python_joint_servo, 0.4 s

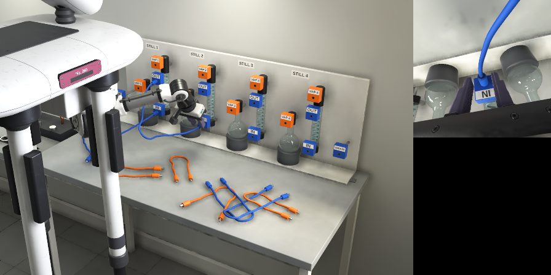R joints -57 67 84 115 -44 -83 -52, 812 -11 116, 57 -1 -82, 2 100 0, 32. Torso joints 678. Base. Camera -820 -1004 999, 77 45 -44, 51 -86 1
arm.servo_j([-0.988, 1.171, 1.467, 2.000, -0.763, -1.442, -0.903])
arm.gripper.move(0.032)
torso.move(0.678)
base.move(0.000, 0.000, 0.000)

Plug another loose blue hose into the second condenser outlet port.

arm.servo_j([-1.083, 1.241, 1.398, 2.174, -1.021, -1.559, -0.808])
torso.move(0.677)
